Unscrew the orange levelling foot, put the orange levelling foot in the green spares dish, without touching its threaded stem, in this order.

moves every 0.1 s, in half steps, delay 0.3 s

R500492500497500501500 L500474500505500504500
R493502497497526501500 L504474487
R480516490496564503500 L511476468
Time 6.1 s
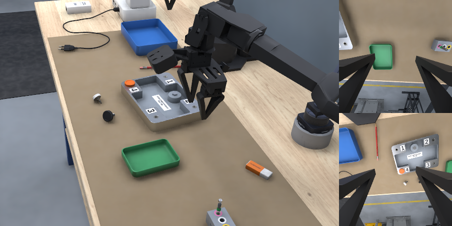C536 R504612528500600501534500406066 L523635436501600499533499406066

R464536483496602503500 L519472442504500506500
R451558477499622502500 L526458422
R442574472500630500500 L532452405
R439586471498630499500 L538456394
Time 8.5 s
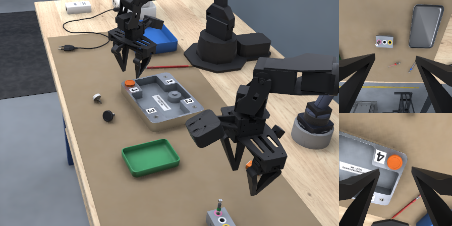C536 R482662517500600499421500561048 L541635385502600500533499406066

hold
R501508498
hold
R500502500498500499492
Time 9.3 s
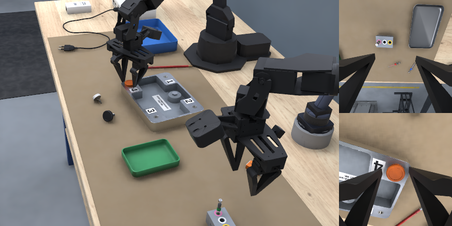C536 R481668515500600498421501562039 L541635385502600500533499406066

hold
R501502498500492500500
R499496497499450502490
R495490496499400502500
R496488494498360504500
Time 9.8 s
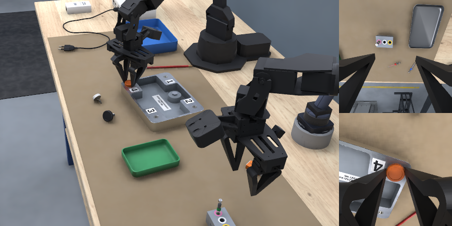C536 R481668516500600498421501562029 L541635385502600500533499406066

R496488494498344504500
R496488494498340504500
R496490494498340504500
R496488494498342504500
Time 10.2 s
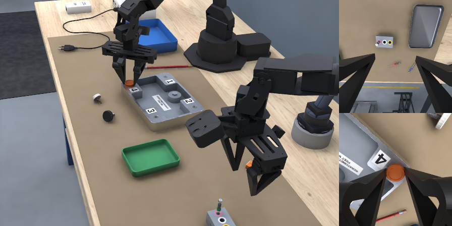C536 R481668516500600498401501514029 L541635385502600500533499406066

R498488495498340504500
R498488495497340505500
R498488495497340505500
R498488495497340505500
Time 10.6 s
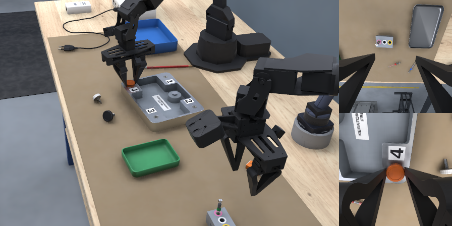C536 R481668516501600499427500431029 L541635385502600500533499406066

R498488495497340505500
R498488495497340505500
R497488496498340504500
R498488495498340504500
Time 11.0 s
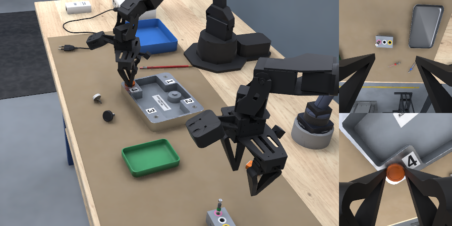C536 R481668516501600499508499400029 L541635385502600500533499406066

R498488495498340504500
R497488496497340505500
R497488496497338505500
R497488496497340505500
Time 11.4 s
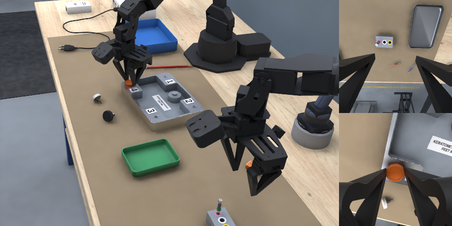C536 R481668515501600499583499444029 L541635385502600500533499406066

R497488496497340505500
R497488496497340505500
R497488496497340505500
R497488496497340505500
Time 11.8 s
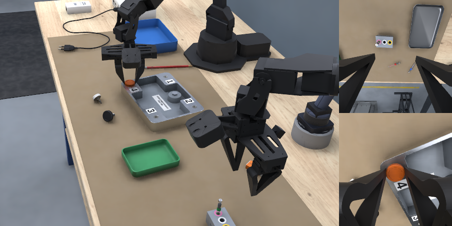C536 R481668515501600499598499519029 L541635385502600500533499406066

R495488496497340505500
R495488496497340505500
R495488496497346505500
R497488496498380504500
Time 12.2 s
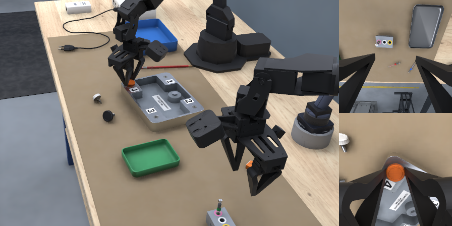C536 R481668515501600499536501593029 L541635385502600500533499406066

R497488496496422503510
R497488496496460503509
hold
R495488496
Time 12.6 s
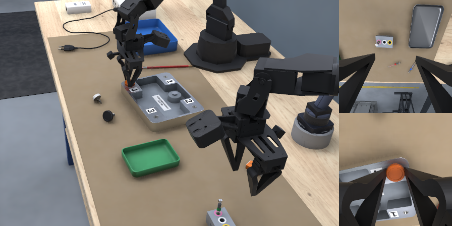C536 R481668516501600499459501591029 L541636385502600500533499406066

hold
hold
R495488496499548502500
R495488496499598502500
R495488496498642499500
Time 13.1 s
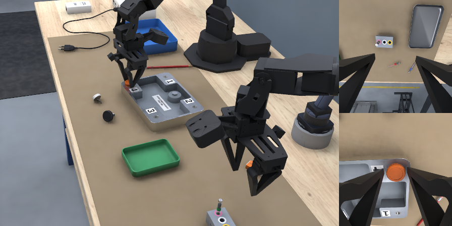C536 R482668515501600499448502586038 L541635385502600500533499406066

R495488496498654499500
R495488496498658499500
R495488496498660499500
R495488496498660499500
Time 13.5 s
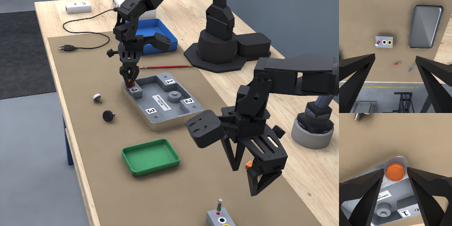C536 R482668515501600499498501600038 L541635385502600500533499406066

R495490496498660499500
R495490496498660499500
R495490497498660499500
R495490497498660499500
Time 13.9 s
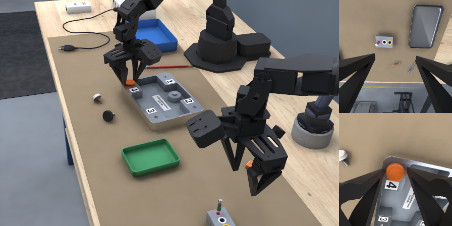C536 R482668515501600499577500564038 L541635385502600500533499406066

R495490497498660499500
R495490496500660500500
R495490496500660500500
R495490496498660499500
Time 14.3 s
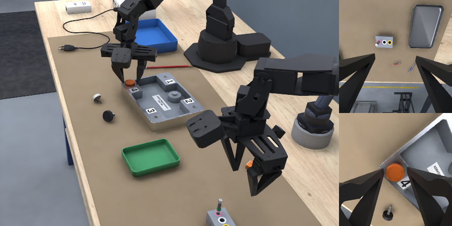C536 R482668515501600499598499480038 L541635385502600500533499406066

R497490496498658499500
R497490496498658499500
R495490496498658499500
R495490496497660501500
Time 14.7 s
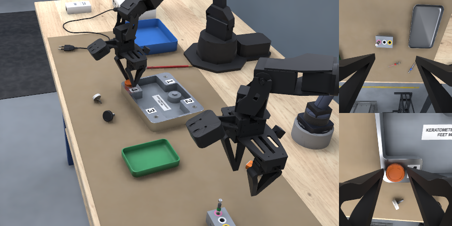C536 R481668515501600499545498411038 L541635385502600500533499406066

R497490496497660501500
R497490496497660501500
R496490498498658499500
R498490499498658499500
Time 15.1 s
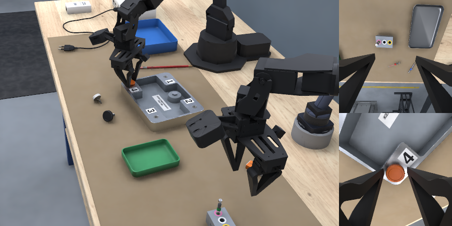C536 R481668515501600499458499409038 L541635385502600500533499406066

R498490499498658499500
R498490499498660499500
R498490499498652499500
R499490497498618499500
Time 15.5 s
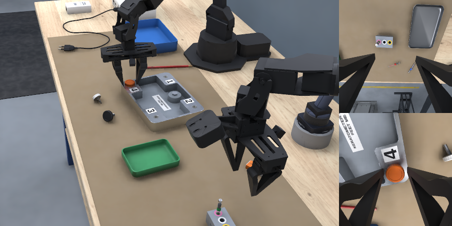C536 R481668515501600498403500476038 L541635385502600500533499406066

R499490497499578502484
R499490497499540502500
hold
hold
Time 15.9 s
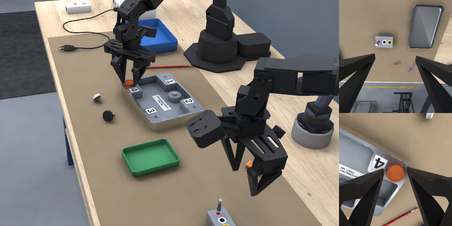C536 R481668515501600498414501552038 L541635385502600500533499406066

R499490497496494503500
R499490497498452504500
R499490497498402504490
R499490497497364505500
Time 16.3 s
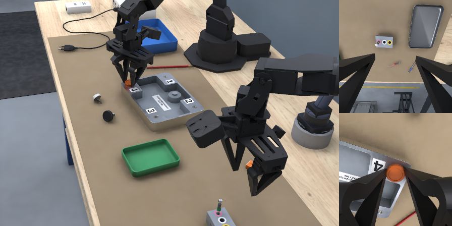C536 R481668515500600499421501561029 L541635385502600500533499406066

R499488497497346505500
R498488499497342505500
R496488498497340505500
R496488498497340505500
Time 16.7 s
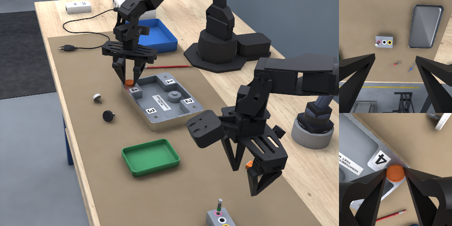C536 R481668515500600499401501514029 L541635385502600500533499406066

R496488498497342505500
R496488498497342505500
R497488496497342505500
R497488496497340505500
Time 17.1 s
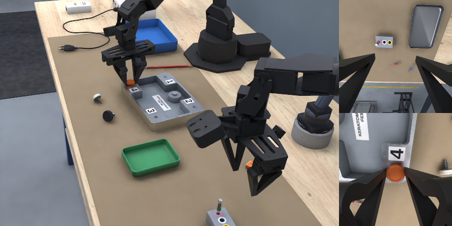C536 R482668515501600499420500440029 L541635385502600500533499406066

R497488496497340505500
R495488496497340505500
R495488496497340505500
R495488496497340505500
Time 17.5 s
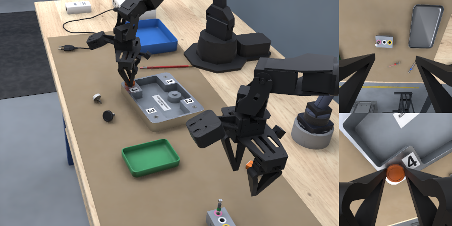C536 R482668516501600499508499400029 L541635385502600500533499406066

R495488496497340505500
R496488494497340505500
R496488494497340505500
R496488494497340505500
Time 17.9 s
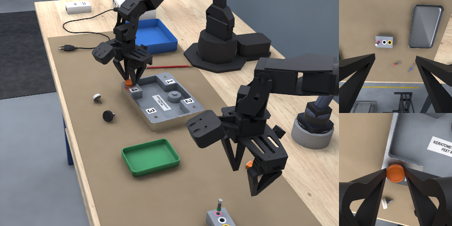C536 R482668516501600499583499444029 L541635385502600500533499406066

R498488495496340505500
R498488495496340505500
R498488495497340505500
R498488495497342505500
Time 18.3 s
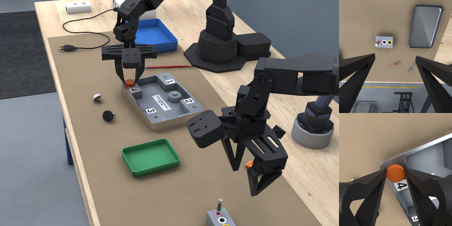C536 R481668516501600499595500530029 L541635385502600500533499406066

R498488495497342505500
R498488495497340505500
R498488495497346505500
R497488496498380504500
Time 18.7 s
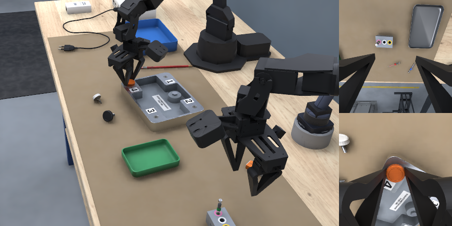C536 R481668516500600499536501593029 L541635385502600500533499406066

R499488497496420503510
R499488497496460503509
hold
hold
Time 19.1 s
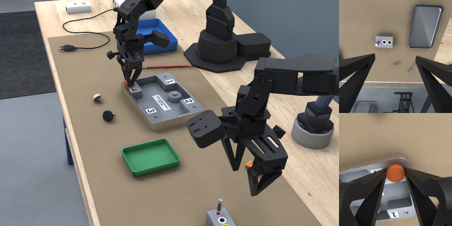C536 R481668515500600499459501591029 L541635385502600500533499406066

hold
hold
R496488498497548501500
R496488498497598501500
R496488498498640499500
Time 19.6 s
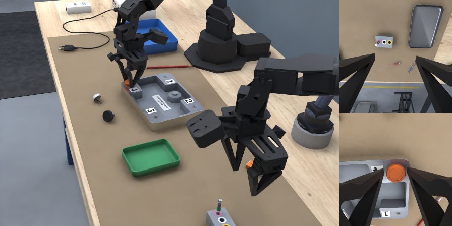C536 R481668515501600499449502586038 L541635385502600500533499406066

R497488496498656499500
R496488498498658499500
R496488498498658499500
R496488498498658499500
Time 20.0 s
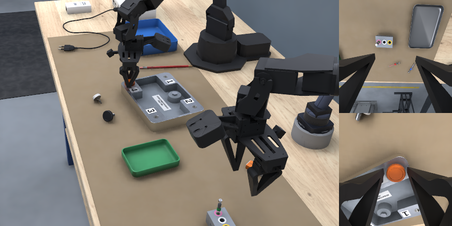C536 R481668515501600499498501600038 L541635385502600500533499406066

R496488498498660499500
R496488498498660499500
R496488498498660499500
R496490498498660499500
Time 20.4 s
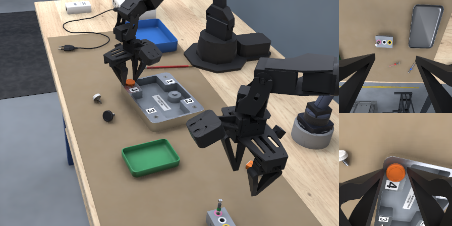C536 R481668515501600498569501572038 L541635385502600500533499406066

R496490498498660499500
R496490498498660499500
R496490498498660499500
R496490498498660499500
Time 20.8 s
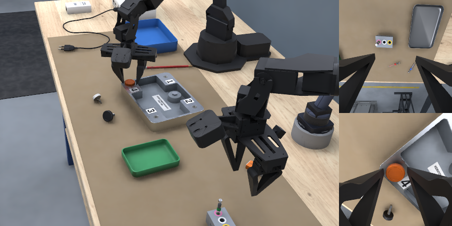C536 R481668515501600498598499480038 L541635385502600500533499406066

R496490498498660499500
R498490499498660499500
R498490499498660499500
R498490499498660499500
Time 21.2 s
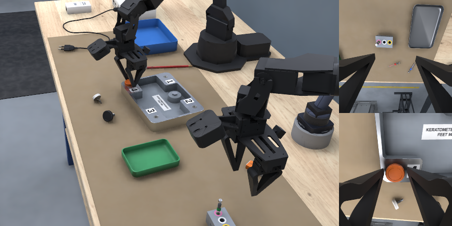C536 R481668515501600499545498411038 L541635385502600500533499406066

R498490499498658499500
R498490499498660499500
R498490499498660499500
R498490499498660499500
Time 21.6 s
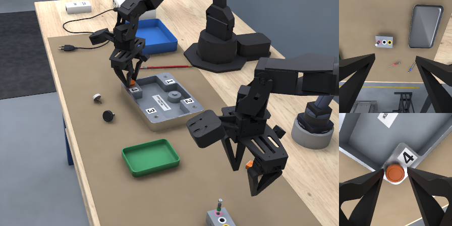C536 R481668515501600499458499409038 L541635385502600500533499406066

R498490499498658499500
R498490499497658501500
R498490499497652501500
R498490499497620501500
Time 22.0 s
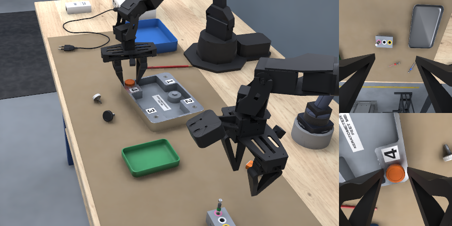C536 R481668515501600499406500465038 L541635385502600500533499406066

R496488498497578501484
R496488498496540503500
hold
hold
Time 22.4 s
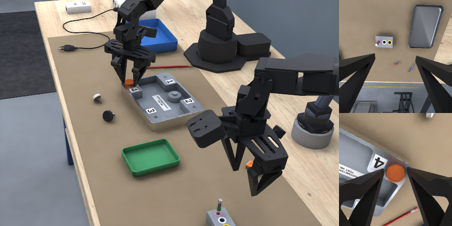C536 R481668516501600499415501552038 L541635385502600500533499406066

R497488496496496503500
R497488496498452504500
R497488496497402505490
R497488496497364505500
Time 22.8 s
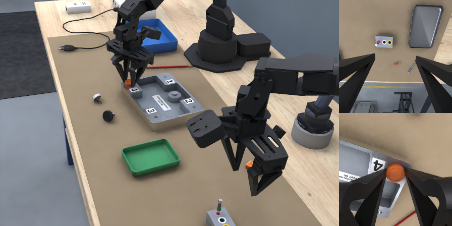C536 R481668516501600499421501561029 L541635385502600500533499406066

R497488496497346505500
R497488496497342505500
R497488496497340505500
R497488496497340505500
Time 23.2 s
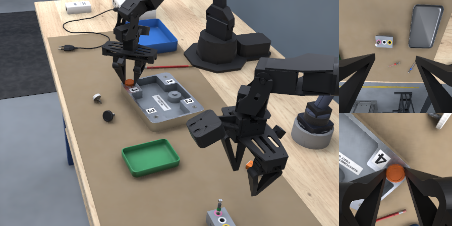C536 R481668516500600499401501514029 L541635385502600500533499406066

R497488496497340505500
R497488496497342505500
R497488496497342505500
R499488497497342505500
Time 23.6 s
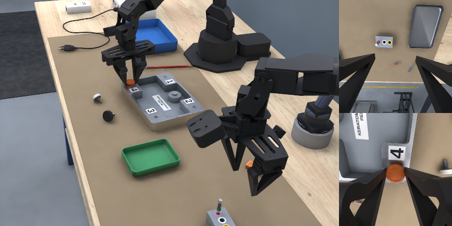C536 R481668516500600499428499431029 L541635385502600500533499406066

R499488497497340505500
R499488497497340505500
R499488497497340505500
R499488497497342505500
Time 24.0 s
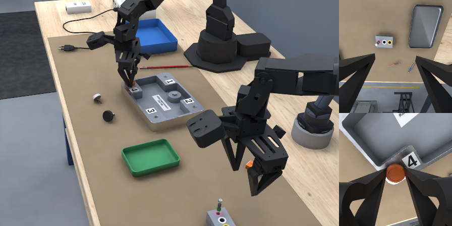C536 R481668516500600499509499400029 L541635385502600500533499406066

R499488497497342505500
R498488499497342505500
R498488499499340506500
R498488499499340506500
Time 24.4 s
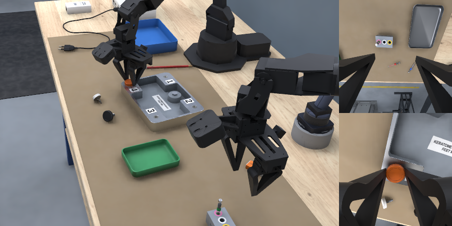C536 R481668515500600498583499445029 L541635385502600500533499406066

R498488499499340506500
R498486499497340505500
R496486498497340505500
R496486498497340505500
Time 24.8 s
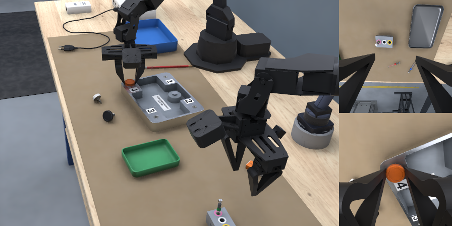C536 R481668515500600499595500530029 L541635385502600500533499406066

R496486498497342505500
R496486498497342505500
R496486498497348505500
R497486496497382505500
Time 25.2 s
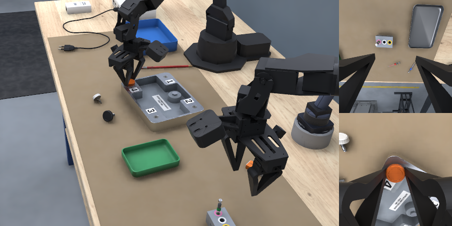C536 R482668515501600499535501594029 L541635385502600500533499406066

R497486496498422504510
R497486496498460504509
hold
hold
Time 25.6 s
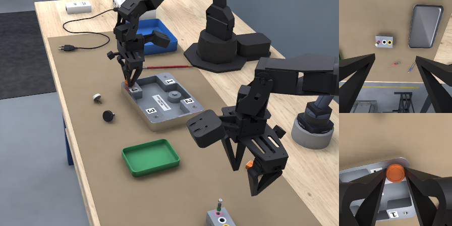C536 R482668516501600499458501591029 L541635385502600500533499406066

hold
hold
R495486496496548503500
R495486496497598501500
R495486496497640501500
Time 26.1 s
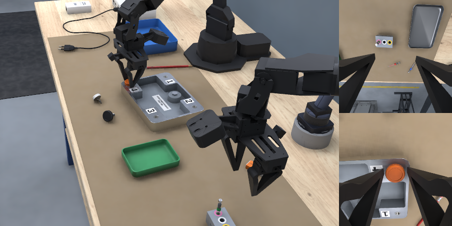C536 R482668516501600499448501586038 L541635385502600500533499406066

R495486496497654501500
R497486496497658501500
R497486496496660500500
R497486496496660500500
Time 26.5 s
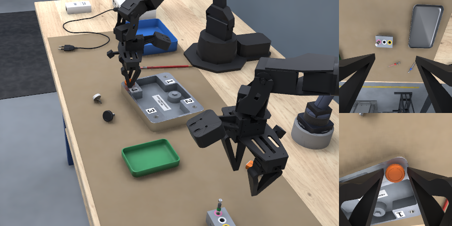C536 R482668516501600499487501599038 L541635385502600500533499406066

R497486496496660500500
R497486496496660500500
R497486496497658501500
R497486496497660501500
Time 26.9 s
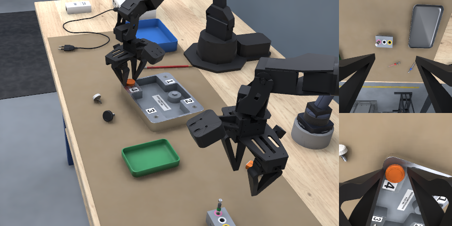C536 R482668516501600499569500572038 L541635385502600500533499406066

R497486496496660500500
R497488496496660500500
R497488496496658500500
R497488496496658500500
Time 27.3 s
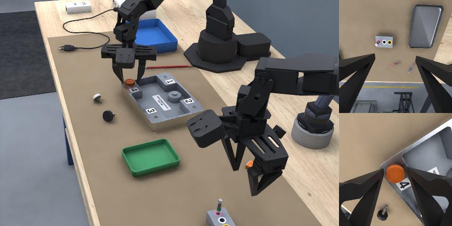C536 R482668516500600499600500502038 L541635385502600500533499406066

R497488496496658498500
R497488496496660498500
R497488496496660498500
R496486498498660499500
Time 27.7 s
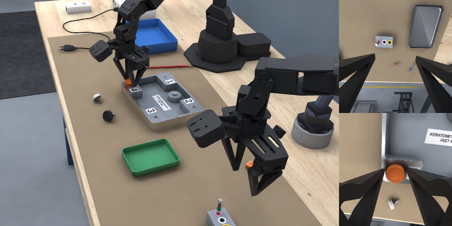C536 R481668515500600499555499417038 L541635385502600500533499406066

R496486498498660499500
R496486498498660499500
R496486498497660501500
R496486498497658501500
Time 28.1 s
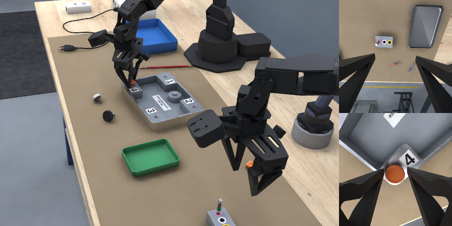C536 R482668515501600498469498405038 L541635385502600500533499406066

R496488498497658501500
R497488496496658500500
R497488496496652500500
R497486496497620501500
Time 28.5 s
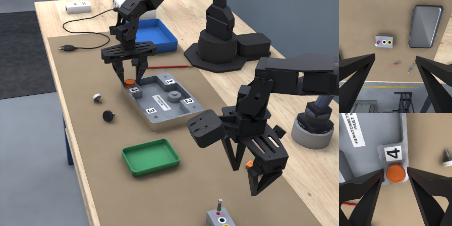C536 R482668515501600499411500455038 L541635385502600500533499406066

R496486498497578501484
R496486498496540503500
hold
hold
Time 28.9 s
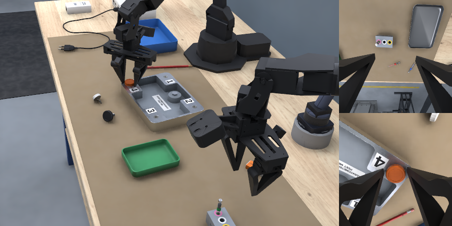C536 R481668515500600498412501547038 L541635385502600500533499406066

R497486496496496503500
R497486496498452504500
R497486496497402505490
R497486496497362505500
